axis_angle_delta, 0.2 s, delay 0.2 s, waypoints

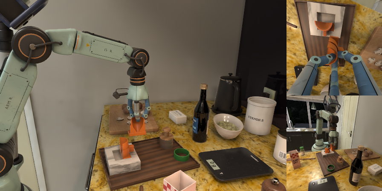R 454 168 1139, 1 1 -100, 21 98 1, 7, tips 0 -4 145, 13 8 148, -13 8 148. Base. Camera 394 -624 1493, 10 95 -30, 99 -10 0

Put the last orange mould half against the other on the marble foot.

position: -1.8 -0.9 2.0; rotation: -0.03 0.02 1.00 12.5; gripper: 0.0; thumb: 0.0 1.3 -0.7; index: -1.2 -1.1 -0.8; middle: 1.2 -1.1 -0.8
base: 0.0 0.0 0.0
